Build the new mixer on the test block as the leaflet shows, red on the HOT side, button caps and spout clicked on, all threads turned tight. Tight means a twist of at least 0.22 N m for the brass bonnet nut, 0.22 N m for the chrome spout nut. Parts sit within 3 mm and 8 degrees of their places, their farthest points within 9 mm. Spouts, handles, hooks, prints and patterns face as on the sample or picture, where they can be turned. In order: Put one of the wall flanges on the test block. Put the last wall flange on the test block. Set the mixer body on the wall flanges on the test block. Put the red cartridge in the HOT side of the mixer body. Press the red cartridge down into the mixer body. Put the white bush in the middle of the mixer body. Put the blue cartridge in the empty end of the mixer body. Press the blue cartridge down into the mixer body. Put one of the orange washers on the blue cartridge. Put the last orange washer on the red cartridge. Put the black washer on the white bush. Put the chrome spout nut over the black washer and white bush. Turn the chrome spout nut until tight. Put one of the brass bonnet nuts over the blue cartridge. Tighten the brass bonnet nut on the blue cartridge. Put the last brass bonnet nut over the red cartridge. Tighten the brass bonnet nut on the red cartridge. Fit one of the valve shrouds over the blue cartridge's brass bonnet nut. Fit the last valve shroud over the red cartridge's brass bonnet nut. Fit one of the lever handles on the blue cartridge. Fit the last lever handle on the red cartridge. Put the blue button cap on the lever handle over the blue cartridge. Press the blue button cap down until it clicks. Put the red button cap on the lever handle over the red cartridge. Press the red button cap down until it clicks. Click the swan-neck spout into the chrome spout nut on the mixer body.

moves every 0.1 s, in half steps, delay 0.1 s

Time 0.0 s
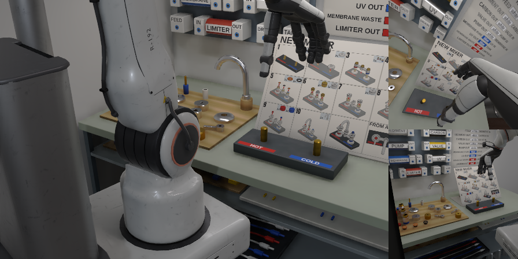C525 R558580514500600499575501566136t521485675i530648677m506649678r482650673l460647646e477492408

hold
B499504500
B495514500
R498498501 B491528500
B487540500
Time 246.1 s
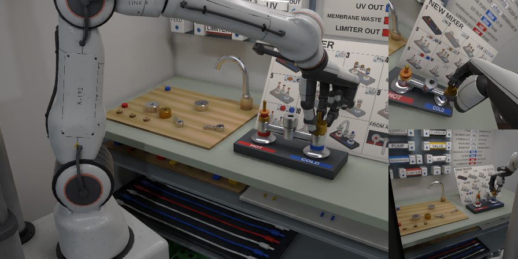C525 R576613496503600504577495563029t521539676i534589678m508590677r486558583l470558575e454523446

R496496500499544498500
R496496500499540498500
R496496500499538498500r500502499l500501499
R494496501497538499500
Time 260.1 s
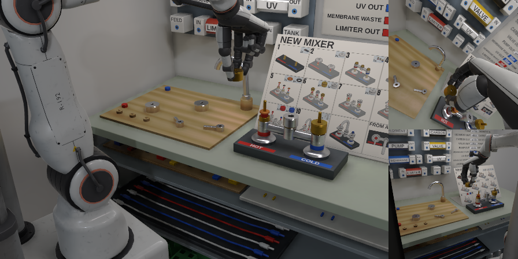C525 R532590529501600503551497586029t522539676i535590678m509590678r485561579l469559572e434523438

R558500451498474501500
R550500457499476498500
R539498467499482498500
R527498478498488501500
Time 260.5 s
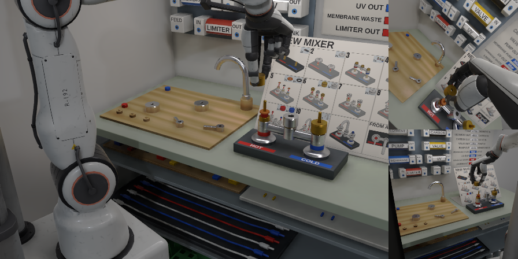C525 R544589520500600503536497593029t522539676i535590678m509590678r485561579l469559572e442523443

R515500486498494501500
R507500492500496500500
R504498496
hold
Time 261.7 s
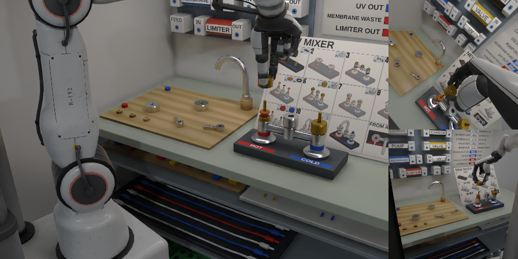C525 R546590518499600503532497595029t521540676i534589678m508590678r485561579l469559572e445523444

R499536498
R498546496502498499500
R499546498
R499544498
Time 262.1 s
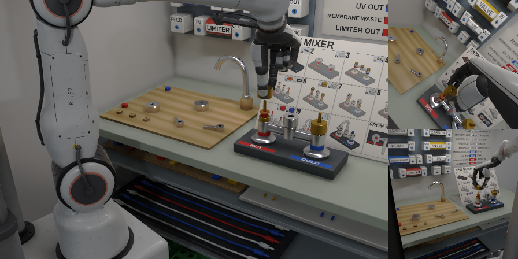C525 R546600518500600504531496595029t521540676i534589678m508590678r485561579l469559572e446523445

R499544498
R499538498
R499530498
R499522498
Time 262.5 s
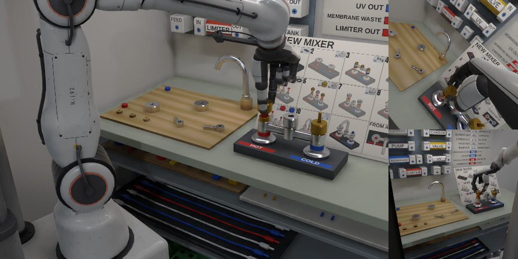C525 R546608518499600504531496595029t521540676i534589678m508590678r485561579l469559572e447523445

R499516498
R499512498
R500510500
R500506500
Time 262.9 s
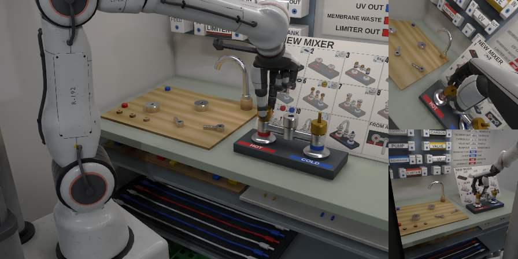C525 R546612518500600504531496595029t521540676i534589678m508590678r485561579l469559572e448523446

R499502498
R499504498
hold
hold
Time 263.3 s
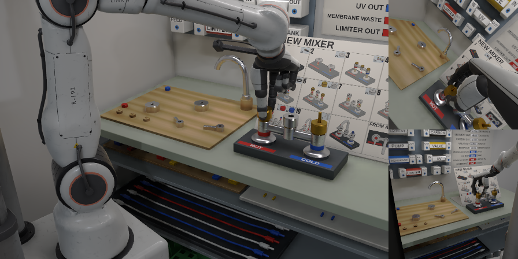C525 R546612518500600504531496595029t521540676i534589678m508590678r485561579l469559572e448523446

R499502498500508500500
R500502500500518500500t503528491m500488495
R500502500500532500500
R499502498500542500500t503527492i496485495m500489496
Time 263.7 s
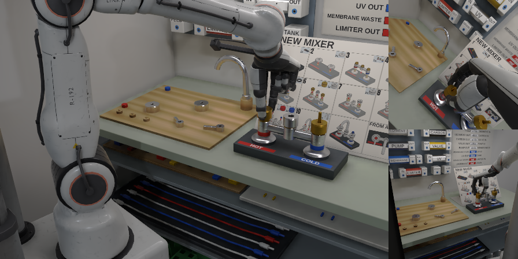C525 R546612518500600504544496590029t521539676i534589678m508590677r485561579l469559572e444523444

R499502498500546500500
R497502499500546500500t503526492
R497502499499540498500m501490496
R499502498499536498500
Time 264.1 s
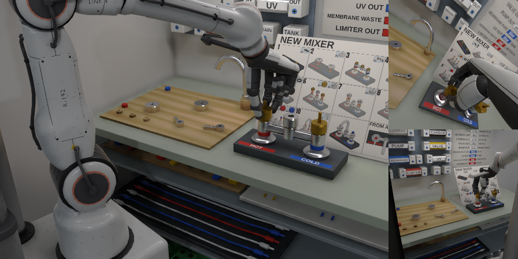C525 R546612518501600504570496571029t521539676i533590678m508590677r485561579l469559572e438523441

R500502500499528498500t503525493
R500500500499518498500
R500500500500510500500
Rt502519495i498489497m500492498
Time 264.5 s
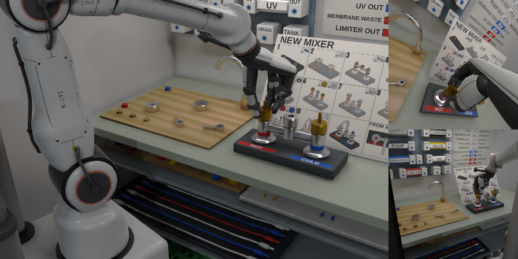C525 R546612518502600503580496559030t521539676i533590678m509590677r485561579l469559572e436523439

R499502498500502500500t501507499i499496499m500497499
Rt500499500i500501500m500501500
Rt500499500i500501500
R500502500498500501500t500498500i500502500m500502500
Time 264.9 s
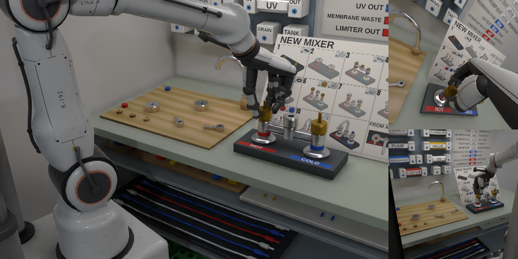C525 R546612518502600503581496559034t521537677i534592678m509592678r485561579l469559572e436523439

R503504501494500505500t500498500i500502500m500502500
R504506503490500512500t500495500i500507500m500506500r500499502l500499502
R506508504487500518500i500507500m500506500r500500505l500500504
R508510503483500520500t500498500r500499506l501498504
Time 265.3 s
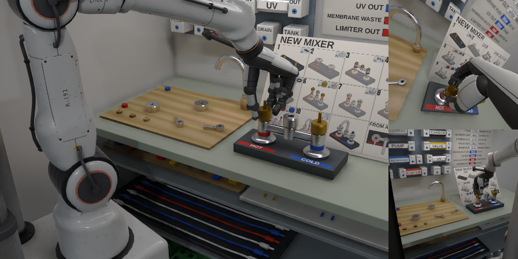C525 R546613518494600496581507558043t521533677i534598678m509598678r486560582l468558574e442523443

R506508504486500516500r501495506l501498507
R503504501494500510500r500496506l501499505
R500500500497500504500t500501500i500499500r500500505l500501504
R501500497498500501500r500501505l501500502
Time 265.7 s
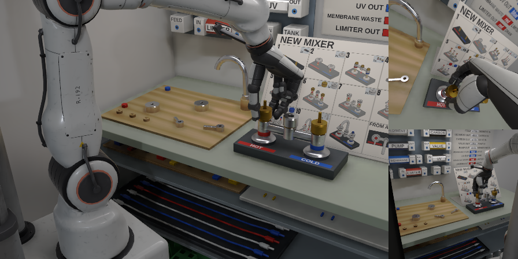C525 R547615519486598490580518557045t521533677i534600678m509599678r486557589l469557581e448523447

R499500498498500501500r500500503l501500502
Rr500500503
R500498500r500500502l500499502
hold
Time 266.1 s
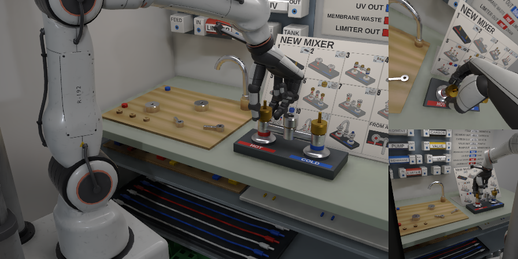C525 R547615518485598489580519557044t521534677i534599678m509599678r486558593l470557583e449523447

hold
Rl501499501
R499498507
R501498520
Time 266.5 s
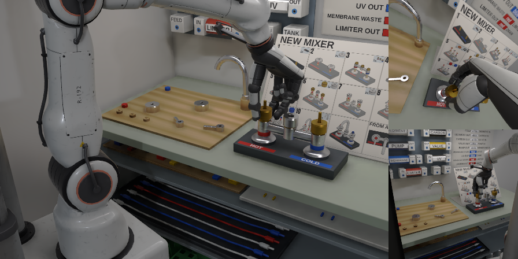C525 R547615519485598489580519557045t521533677i534599678m509599678r486557594l470555585e449523447

R505498533t501501500
R513498543
R525500541t501506500
R542498530502500499500t499509499
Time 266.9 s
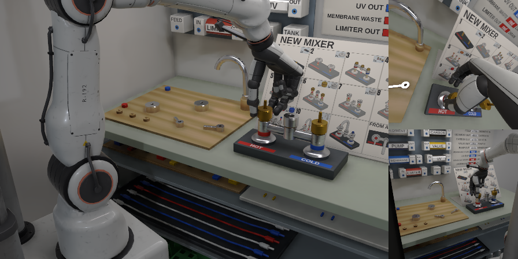C525 R549615527485598488580519557051t525527678i534599678m509599678r486557594l470555585e454524452

R552498510t497511499
R551500481t495508498
R535500458t493504499
R511500445t494499500
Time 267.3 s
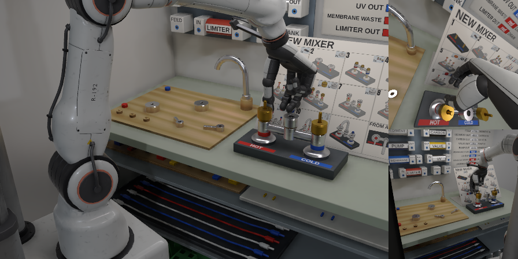C525 R559615526485598489580519557037t523541675i534599678m509600678r486557594l470555585e460525455

R485500447t495495501
R464500460t497492501
R451500482t500490501
R446500504t503490501
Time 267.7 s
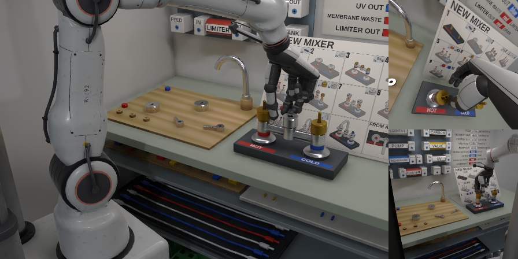C525 R554615517486598490580518557040t514538675i534599678m509600678r486557594l470555585e453523449

R457500526t507493501
R477498543t510498501
R497500548t509503501
R521500546t507507500
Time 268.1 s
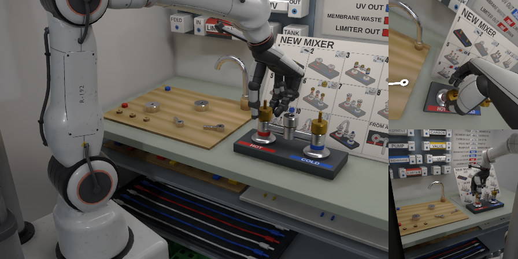C525 R548615525485598489580518557053t522524677i534599678m509600678r486557594l470555585e452523450

R541498529t503510499
R552498510t499511499
R549498482t496509499
R535500458t494505499
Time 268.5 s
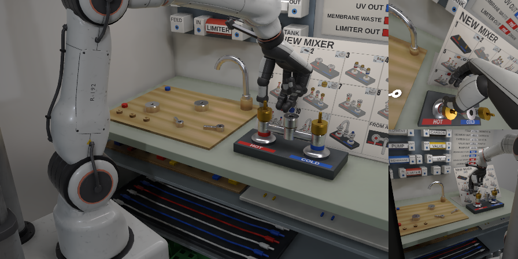C525 R557615528485598489580519557040t527537676i534599678m509600678r486557594l470555585e460525455

R511500445t494500500
R483500448t494496500
R463500462t496492501
R450502480t499489502
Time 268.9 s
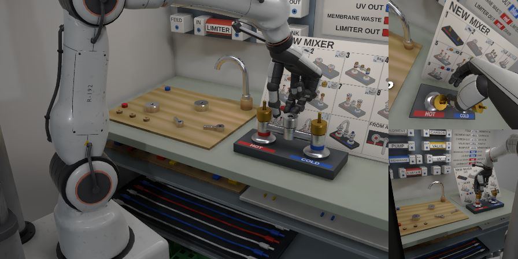C525 R557614518486598489580518557034t516544674i534599678m509600678r486557594l470555585e455524451

R447502497t504487503
R454498507t507491502
R470498508t509497501
R486500503t506500500
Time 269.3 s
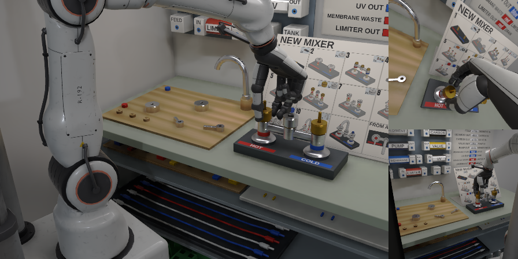C525 R548615519486598489580518557048t521530677i534599678m509600678r486557594l470555585e449523447

R495500498t501503500
R496498497t499504500
hold
hold
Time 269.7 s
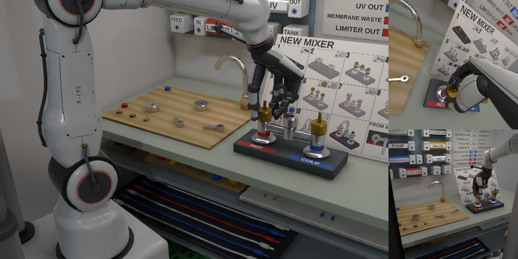C525 R547615519485598489580518557045t522533677i534599678m509600678r486557594l470555585e448523447

hold
R502500513t499501499
R503500528
R509500540
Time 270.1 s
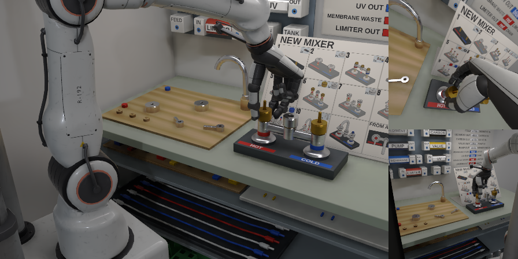C525 R547615521485598489580518557048t521530677i534599678m509600678r486557594l470555585e450523448

R517498543t500505499
R533498535t500508499
R548498521t498510499
R553498494t496511498
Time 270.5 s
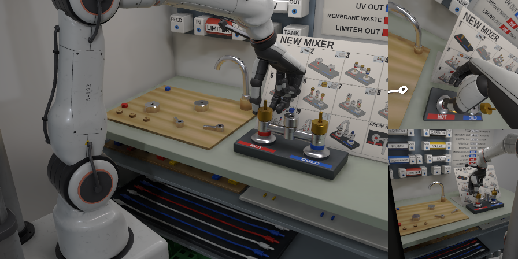C525 R553615529485598489580519557045t526532677i534599678m509600678r486557594l470555585e457524454

R545500469t494507499
R522500451t492501499
R497500445t494497500
R472498453t496494501
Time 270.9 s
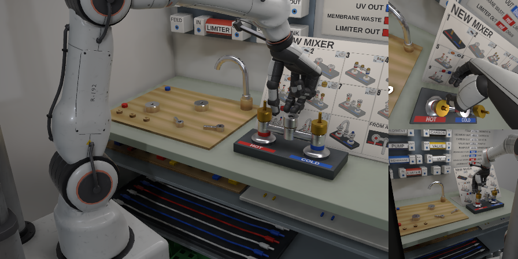C525 R559615521485598489580518557034t519544674i534599678m509600678r486557594l470555585e458524453

R457500468500500500500t499491502
R449500492t502489502
R450500516t505491502
R457500539t508495501
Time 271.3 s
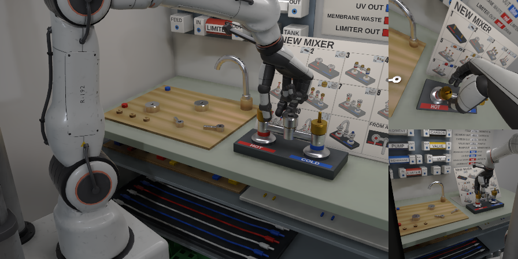C525 R550615519485598489580518557048t514530676i534599678m509600678r486557594l470555585e450523448

R475498553t509500501
R507500555t507504500
R536500545t503505500
R556500523t500504500
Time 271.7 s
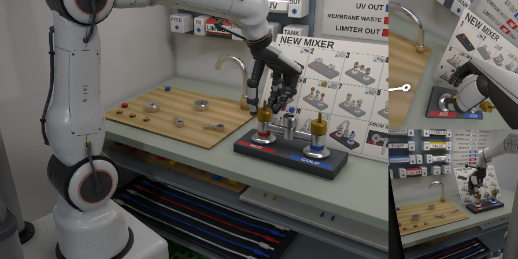C525 R550615530485598489580519557047t523531677i534599678m509600678r486557594l470555585e455524453

R563500496t498503500
R552498461
R530498438
R496496433
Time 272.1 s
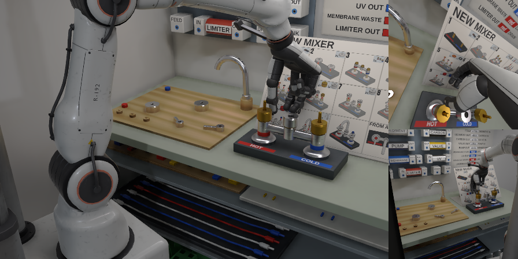C525 R561615524484598489580519557043t522534677i534599678m509600678r486557594l470555585e461525455

R467498443
R445498465t500499500
R436500487
R445498507
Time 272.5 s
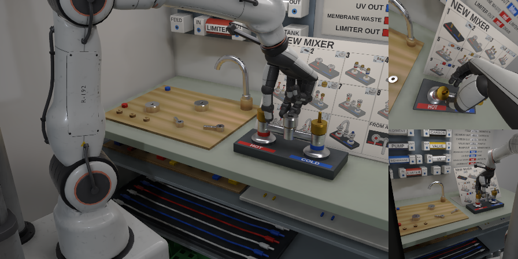C525 R551615516485598490580518557044t520534677i534599678m509600678r486557594l470555585e450523448

R464498518t502500499
R485498514
hold
hold
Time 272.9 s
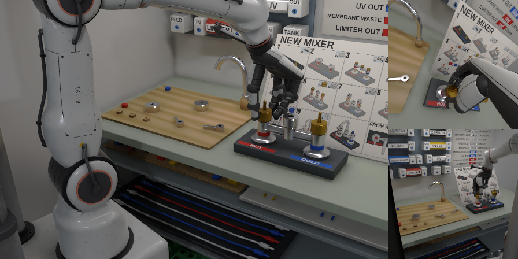C525 R547615518485598489580518557044t522533676i534599678m509600678r486557594l470555585e448523447

hold
hold
hold
hold
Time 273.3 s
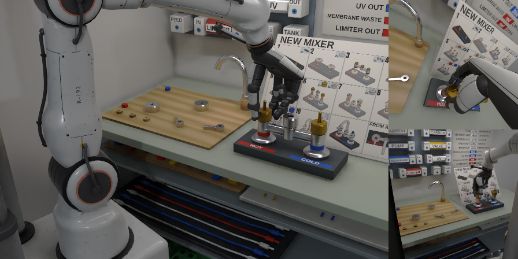C525 R547615518485598489580518557044t522533676i534599678m509600678r486557594l470555585e448523447

R499500498502498499500
R496498497508490489500
R494496496515482481500t499500501
R493496495519474479500
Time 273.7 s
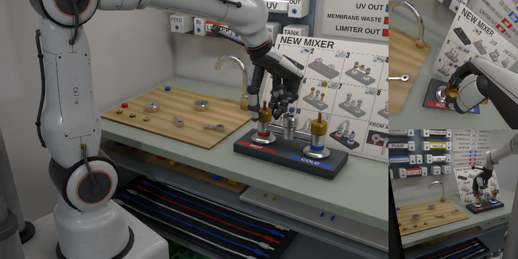C525 R547615519493600494576509564045t522533676i534599678m509600678r486557594l470555585e444523444

R496498496517468485500
R497498495516464487500t500501500
R500496496512458492500
R501496497505454497500
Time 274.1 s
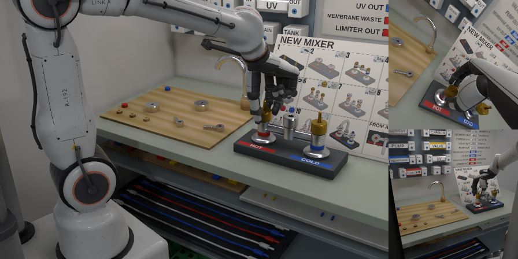C525 R546614518503600504556495583044t521534677i534599678m509600678r486557594l470555585e441523443

R500496500503448501500
R500496500501438502500
R502496499501430502500
R502496499500422504500
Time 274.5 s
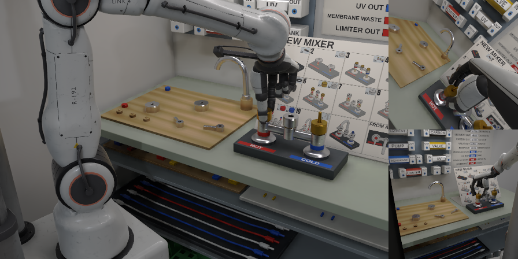C525 R546613519501600506513494599044t521534677i534599678m509600678r486557594l470555585e453523447

R500496500500418504500
R500496500500416504500
R499494498499418503500
R499496498499426503500
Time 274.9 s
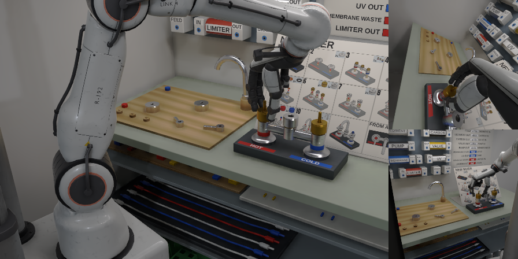C525 R546612518497600506452494588044t521534677i534599678m509600678r486557594l470555585e473529454

R497496499498436505500
R497498499498456505500
R497498499497474504500
R497498499496486502500
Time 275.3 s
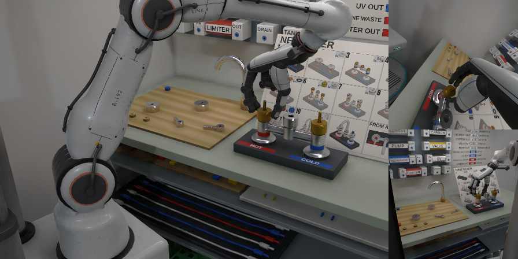C525 R546612518494600505425493566044t521534677i534599678m509600678r486557594l470555585e483534460

R499498498498494501500
hold
hold
hold
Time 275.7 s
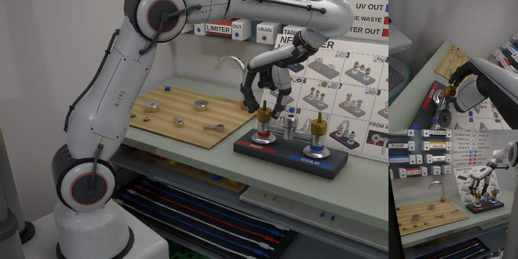C525 R546611518494600504423493564044t521534677i534599678m509600678r486557594l470555585e484535460

hold
R497498499
R496498500
R496498500500498500500
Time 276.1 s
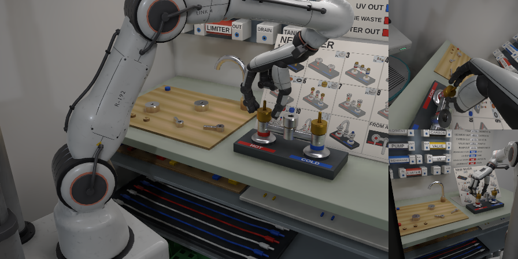C525 R546612518494600504423493564044t521534677i534599678m509600678r486557594l470555585e484535460

hold
R497498499
hold
hold
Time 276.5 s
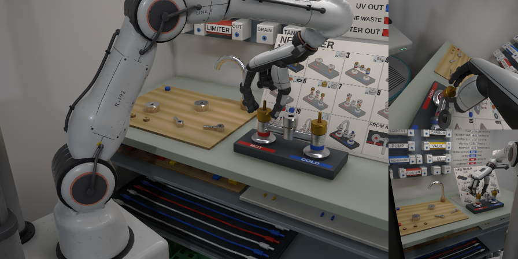C525 R545611518494600503423493563044t521534677i534599678m509600678r486557594l470555585e484535461

Rt500501500i500493500m500495500
hold
Ri500493500m500495500
R499498498500502500500i500493500m500495500
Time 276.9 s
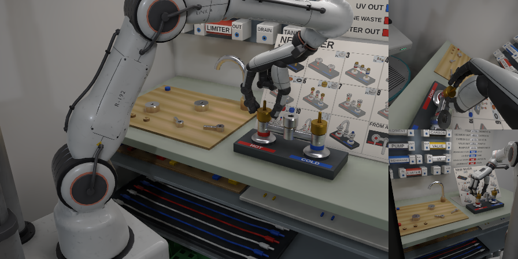C525 R545611518494600503423493563038t521534677i534592679m509595678r486557594l470555585e484535461

R499500498500512500500i500493500m500495500
R497500499500524500500i500496500m500495500
R496498497500544500500i500499499m500494500
R498498496500566500500m500495500
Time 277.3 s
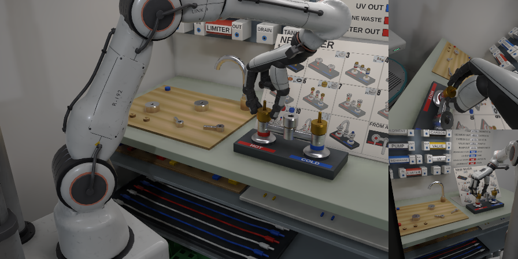C525 R545612519494600504436493577034t521533677i534588679m509589678r486557594l470555585e480532458

R498498496501580497500t501505499i499496499m500499499
R498500496501586497500t502518496i498489497m499494496r500500498l500501498
R496498497501590497500t503531491i497483495m499487493r500500496l501500496
R496498497502588495500t505540487i497479493m499482492r500500496l501501496
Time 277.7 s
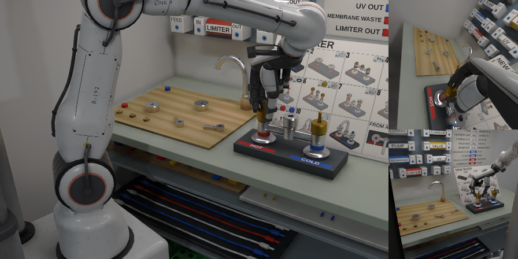C525 R545612519496600505494495600031t520535677i534587678m509589678r486557592l470556583e460525450

R496498497502578495500r500500496l501501496
R496496497500570496500m499482492r500500496l501501496
R496496497500562496500r500500496
R496498497500554496500m499481492r499501496l500501497
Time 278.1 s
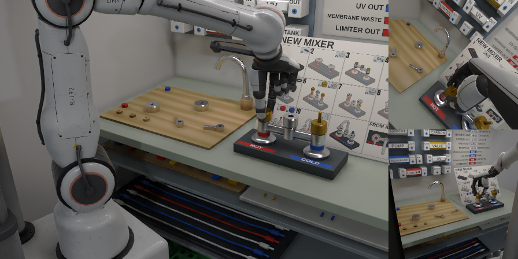C525 R546613519501600505547495588029t520537676i535586678m509589678r486557587l471557578e443523443

R496498497499548498500r499501496l500501497
R496498497499544498500
R496498497499540498500t506537488r500501496l500501497
R496498497499538498500
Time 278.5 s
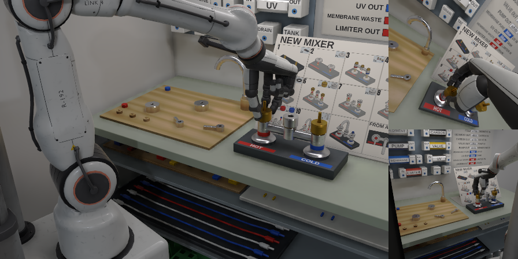C525 R546613518503600505574494567029t520537676i535586678m510589678r486558583l470558575e436523440

R496498500499536498500
R496498500497536499500r500502498l500501498
R496498500497536499500
R496498500497538499500
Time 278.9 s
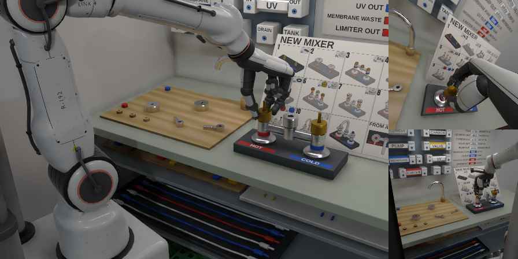C525 R546612518505600503589494545029t520537676i535586678m510589678r486560580l469559572e435523438

R495498498498544501500
R496498500498548501500
R496498500498558501500
R497496499497566499500t508536488i495480492m498479490r499501499
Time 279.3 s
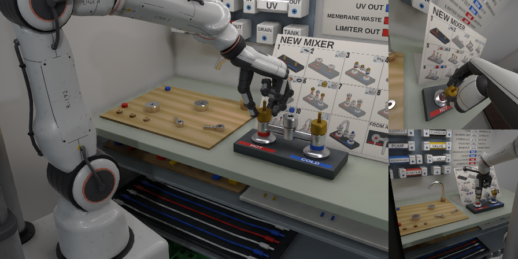C525 R546612518506600501599494509029t519538676i536586679m510590678r486560580l469560572e439523439

R497498499497576499500
R496498500496586502500
R496496502496584502500
R496498502496576502500
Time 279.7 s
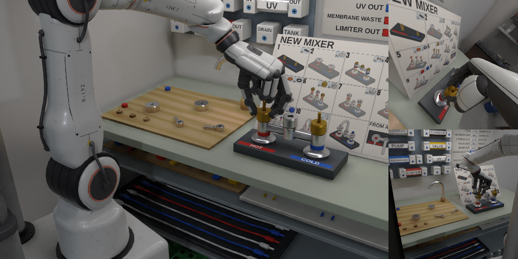C525 R547612518507600497587493451028t520539676i535585678m509591678r486561579l469560572e450523452

R495498498496556502500
R494498496499534503500t508534489m498476489
R494498496499520503500
R491498496498512501500
